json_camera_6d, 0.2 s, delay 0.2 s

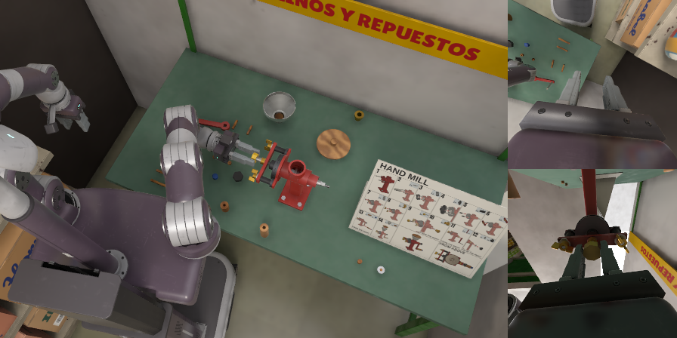R -1 -38 1501, 91 37 -20, 42 -79 45, 31. L -501 -126 1318, 4 41 91, -98 -15 11, 42. Base. Camera 1515, -4 -41 -91
{"right": {"position": [-0.001, -0.038, 1.501], "rotation": [-0.006, 0.498, 0.867, 0.418, -0.787, 0.454], "gripper": 0.031}, "left": {"position": [-0.501, -0.126, 1.318], "rotation": [-0.177, 0.899, -0.401, -0.983, -0.147, 0.106], "gripper": 0.042}, "base": [0.000, 0.000, 0.000]}

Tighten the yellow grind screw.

{"right": {"position": [-0.002, -0.038, 1.503], "rotation": [0.316, -0.311, 0.896, 0.269, -0.877, -0.399], "gripper": 0.001}, "left": {"position": [-0.501, -0.127, 1.319], "rotation": [-0.177, 0.898, -0.402, -0.983, -0.146, 0.107], "gripper": 0.042}, "base": [0.000, 0.000, 0.000]}
